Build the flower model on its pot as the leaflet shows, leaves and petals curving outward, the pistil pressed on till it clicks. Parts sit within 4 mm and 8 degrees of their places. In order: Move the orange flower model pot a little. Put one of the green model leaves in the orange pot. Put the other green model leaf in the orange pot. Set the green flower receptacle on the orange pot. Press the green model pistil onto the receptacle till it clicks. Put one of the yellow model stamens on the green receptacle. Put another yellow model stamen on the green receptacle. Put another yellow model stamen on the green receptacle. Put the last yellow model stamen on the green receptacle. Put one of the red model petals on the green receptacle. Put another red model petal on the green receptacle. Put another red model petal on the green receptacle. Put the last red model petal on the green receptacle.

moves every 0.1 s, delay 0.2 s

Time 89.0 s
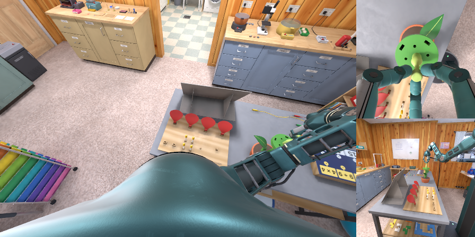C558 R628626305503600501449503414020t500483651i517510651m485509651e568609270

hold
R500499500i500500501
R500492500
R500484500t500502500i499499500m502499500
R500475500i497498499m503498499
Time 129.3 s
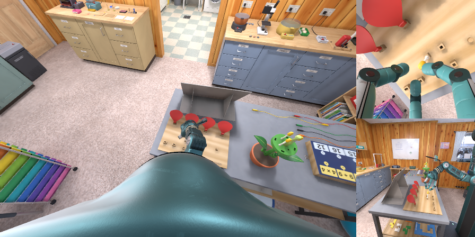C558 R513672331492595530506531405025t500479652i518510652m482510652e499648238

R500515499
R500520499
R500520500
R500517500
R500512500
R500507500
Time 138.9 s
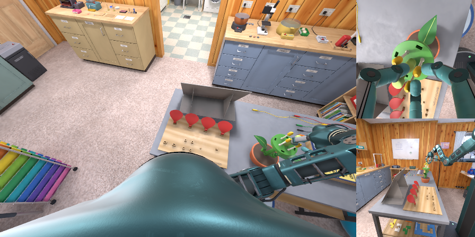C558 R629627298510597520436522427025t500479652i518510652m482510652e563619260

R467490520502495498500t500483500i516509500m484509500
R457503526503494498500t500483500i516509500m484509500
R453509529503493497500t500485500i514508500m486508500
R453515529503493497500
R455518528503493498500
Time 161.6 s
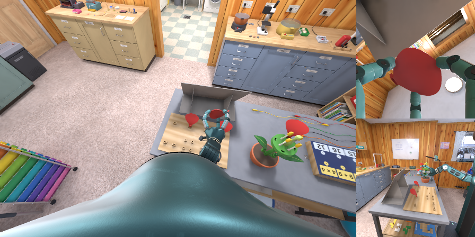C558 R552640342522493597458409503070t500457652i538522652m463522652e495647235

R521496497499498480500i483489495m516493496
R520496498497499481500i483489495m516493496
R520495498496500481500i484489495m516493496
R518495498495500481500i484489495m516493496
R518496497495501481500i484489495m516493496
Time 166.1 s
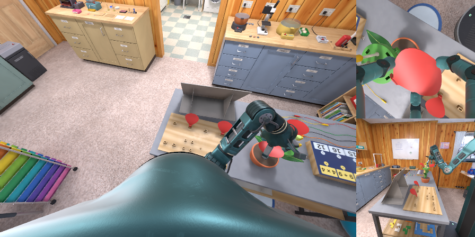C558 R601632294526595483408530524070t500457652i538522652m463522652e538632278

R516492494490499517500i484487495m516493496
R517493496492499517500i484487495m516493496
R518493497492499518500i484487495m516493496
R518493498493498518500i484487495m516493496
R519494499493498518500i484487495m516493496
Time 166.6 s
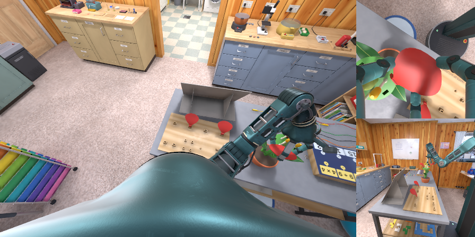C558 R608629291499595467402506520070t500457652i538522652m463522652e550621283

R519495501494498518500i484487495m516493496
R519496502495498518500i484487495m516493496
R514501502497498513500i484487495m516493496
R508506501499499508500i484487495m516493496
R503506501i484487495m516493496
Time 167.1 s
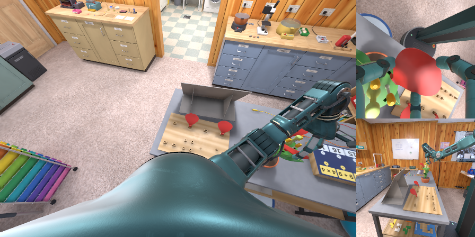C558 R617626291470585456405475517070t500457652i538522652m463522652e565601286

Rt500513497i484487495m516494496
Ri484487495m515494496
Ri484487495m515494496
R500501500i484487495m515494496
R500502500500500499500i484487495m516494496
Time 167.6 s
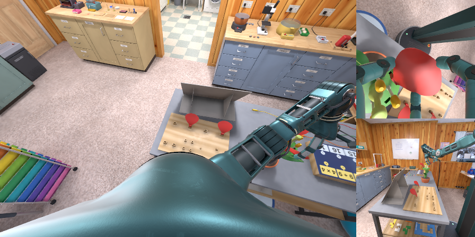C558 R618628291467583456406471517070t500457652i538522652m463522652e568596286

R499504499i484487496m515494497
R498504500i484487496m515494497
R499504500i484487495m515494497
R500504500i483487495m515494497
R500505500i483487495m515494497
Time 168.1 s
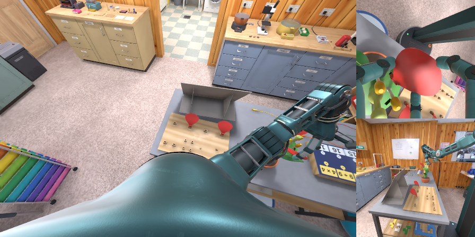C558 R618629291468584456405472517070t500457652i538522652m463522652e567598286

R500505500i483487495m515494497
R500505500i484487496m515494497
Ri484487495m515494497
Ri484487495m515494497
Ri483486495m515494497
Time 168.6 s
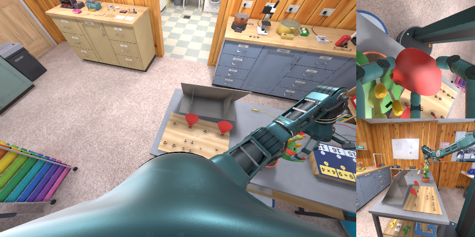C558 R618632291468583455405472517070t500457652i538522652m463522652e567599286

R500500500i484487495m515494497
Ri484487496m515494497
R500502500i484487496m515494497
R500504500i484487495m515494497
R499505500i483486495m515494497
R500504500t500510498i487490497m512495498
R500503501t500503499i496496499m504498499
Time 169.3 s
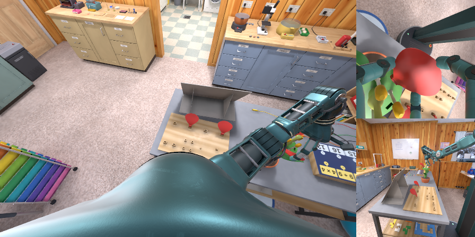C558 R618633291468583455405472517070t500457652i538522652m462522652e567599286

Rt500499500i501500500m499500500
Rt500499500m499501500
R500500500t500498500i501501500m498501500
Rt500498500i501501500m498501500
Rt500497500i502501500m497502500
Ri502501500m498501500
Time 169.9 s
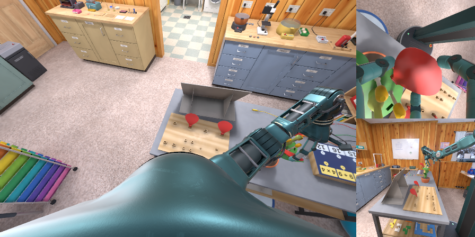C558 R618634291468584456405472517075t500455652i540523652m461523652e567599286

hold
hold
R500499501t500499500
R502493504
R505485508t500497500i502501500m498501500
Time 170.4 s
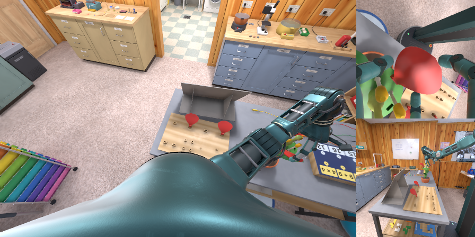C558 R618634291468584456405472517079t500453652i542524652m459524652e567599286

R509478512t500494500i505503500m495503500
R510473516500500499500
R511468522502501498500
R510466528505502496500
R505471532509505493500
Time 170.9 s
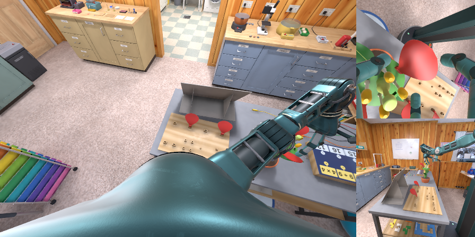C558 R622624297468584456405473517090t500447652i546527652m455526652e570584291

R499479533513507490500
R496489530515508489500
R493496527515508489500
R490502523514508490500
R489506521515508490500
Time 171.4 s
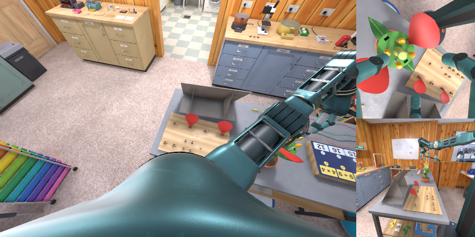C558 R623613313478595476404483523091t500446652i547527652m454527652e569581294

R487510520515508491500
R485513520515508492500
R482517519516509493500
R481520518516509494500
R478526519516509495500
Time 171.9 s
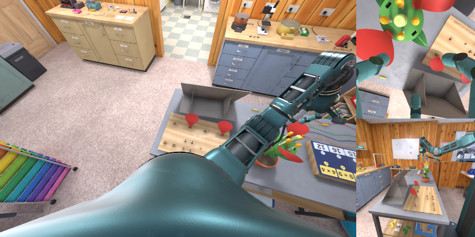C558 R618617324492600502406492532091t500446652i547527652m454527652e563595294

R475531519516510497500
R471536517515511500500
R468540516513512502500
R467543514511512503500
R467544512509511504500
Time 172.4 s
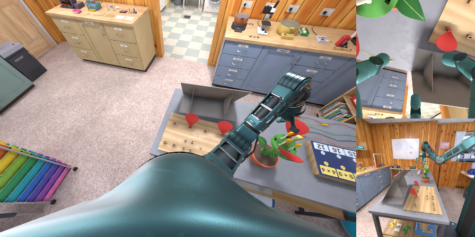C558 R606631334503595531412487546091t500446652i547527652m454527652e551615290

R467545509506511505500
R467545508504511505500
R468545506503511505500
R470544505503510504500
R474540504503509503500
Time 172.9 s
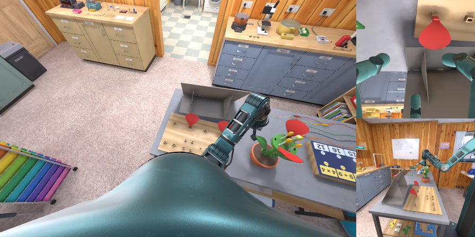C558 R587656341505590544426473562091t500446652i547527652m454527652e532633282

R478535504502508501500
R484529505501505501500
R490524505501503500500
R496513504
R499505501
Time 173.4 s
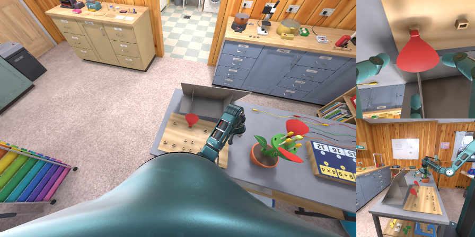C558 R576675344508588546436469570091t500446652i547527652m454527652e524638277

hold
hold
R501506504
R502512507
R502516509
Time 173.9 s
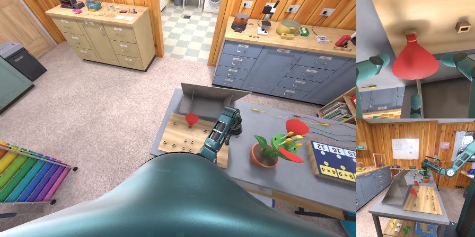C558 R575678345508588547437468571091t500446652i547527652m454527652e523638277

R501516509
R501513507500501500500
R501509505
R501505503
hold
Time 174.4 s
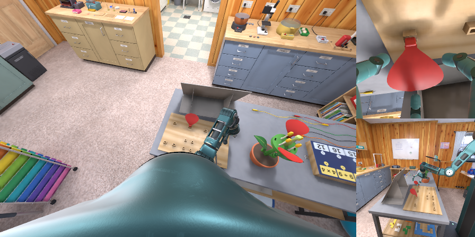C558 R576685348508588547437468571091t500446652i547527652m454527652e524637279

hold
Rt500503500i497498500m503498500
Rt500505500i495497500m505497500
Rt500505500
Rt500505500i496497500m504497500
Rt500505500i496498500m504498500
Rt500505500i496498500m504498500
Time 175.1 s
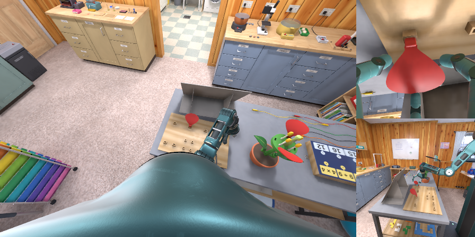C558 R576686349509588547437468571082t500451652i543525652m458524652e524637279

Rt500505500i496498500m504498500
Rt500499500i496498500m500500501
Rt500504499i494497499m506497499
Rt500510498i488493498m513493497
Rt500515497i483490496m518489495
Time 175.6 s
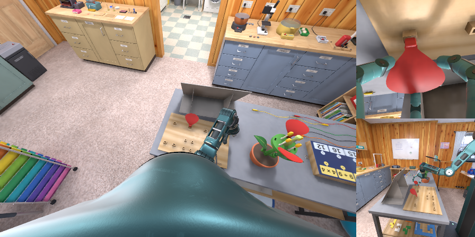C558 R576686349509588547437468571074t500455652i539522652m461523653e524637279

hold
hold
R500497500
R500494500
R500490500
R500488500
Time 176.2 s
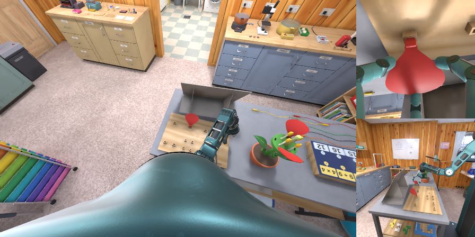C558 R576686349509588547437468571070t500457652i537522652m462522652e524637279

R500487500
R500487500
R500488500
R500489500
hold
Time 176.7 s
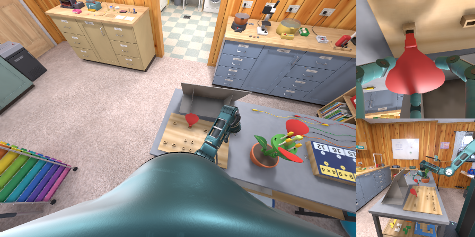C558 R576680349509588547437468571070t500457652i537522652m462522652e525636280

hold
hold
hold
R501491499500498500500
R503482497500497500500i485491496m516489496
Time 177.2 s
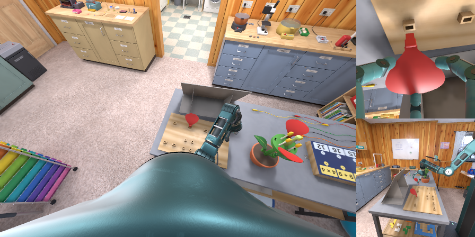C558 R576677349509588547437468571070t500457652i537522652m462522652e525636281

R507474494500494500500m516489496
R510470491500491501500m516489496
R514463488500487501500m516489496
R517459485500485500500m516489496
R520457483500483500500m516489496
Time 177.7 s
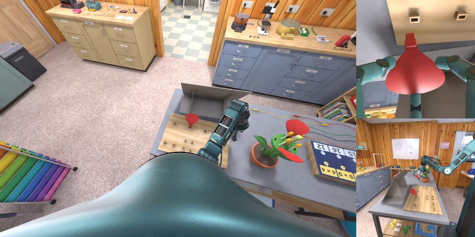C558 R580663345502588547428468562070t500457652i537522652m462522652e530634281

R521458482501481500500m516489496
R522460481501480500500m516489496
R521463481500480500500m516489496
R521466481500480500500m516489496
R521469481500480500500m516489496
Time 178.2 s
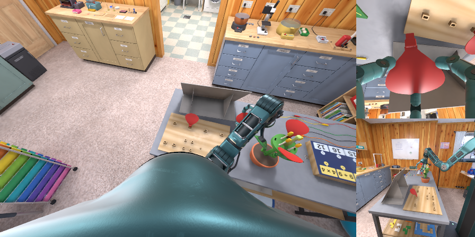C558 R590642336486588546412468534070t500457652i537522652m462522652e544627281

R522473481500480500500m516489496
R522476482500480500500m516489496
R521479482501481500500m515489496
R521481482501481500500m515488496
R521486481501481500500m515488496
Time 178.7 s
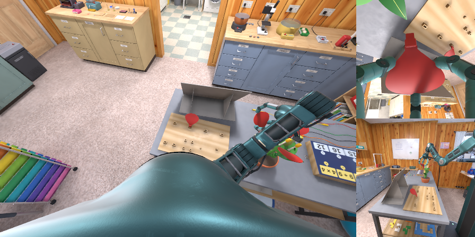C558 R600629327472588539405468504070t500457652i537522652m462522652e556618279

R521490482500480499500i485491496m515488496
R520496482500481499500i485491496m515488496
R519502484501482500500i485491496m515488496
R513510489501489500500i485491496m515488496
R506514495500495500500i485491496m515488496
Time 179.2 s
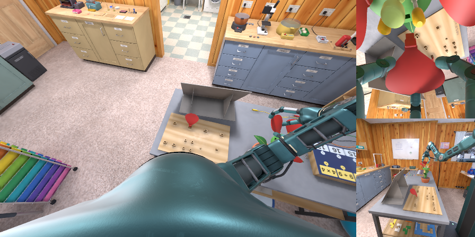C558 R611624316459587526411468468070t500457652i537522652m462522652e569605274

R500511499i485491496m515488496
Ri485491496m515488496
R499500500500500499500i485491496m515488496
Ri485491496m515488496
Ri485491496m515488496
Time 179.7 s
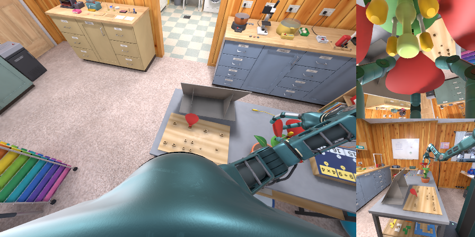C558 R613628315458587524413468464070t500457652i537522652m462522652e569606273

Ri485491496m515488496
R500502500i485491496m515488496
R500504500500499501500i485491496m515488496
R499504500i485491496m515488496
R500503500i485491496m515487496
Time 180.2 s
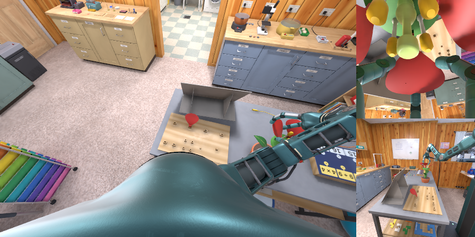C558 R613629315457587524413468463070t500457652i537522652m462522652e569606273

R500504499i485491496m515487496
R500505499i485491496m515487496
R500505500i485491496m515487496
R500505500i485491496m515487496
Ri485491496m515487496
